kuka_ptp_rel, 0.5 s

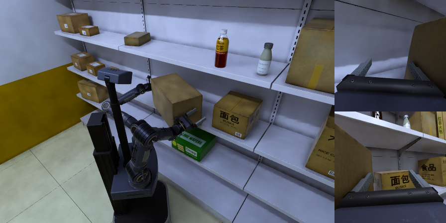R joints -30 18 11 126 15 -70 147, 480 13 1142, 88 29 38, 31 -95 1, 105. L joints -34 -64 -38 118 103 -24 16, 303 539 1124, 95 31 0, 31 -95 -1, 105. Torso joints 377. Camera 230 -1009 1880, 4 83 -56, 100 -8 -5

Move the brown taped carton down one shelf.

R: PTP_REL {A1 -2.89, A2 16.14, A3 2.32, A4 -18.57, A5 -2.76, A6 4.13, A7 -2.50}
R: GRIP(110.0)
L: PTP_REL {A1 -5.21, A2 0.39, A3 -7.36, A4 -10.88, A5 -1.17, A6 0.17, A7 -6.68}
L: GRIP(110.0)
